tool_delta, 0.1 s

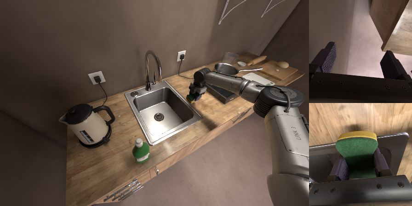R 282 524 536, 1 100 0, 49 0 -87, 47. L -562 392 -11, 0 100 0, 88 0 47, 94. Base. Camera 1524, 0 74 67, 100 0 0

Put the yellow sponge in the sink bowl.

R449495499500499500498 L500500500 B500500500
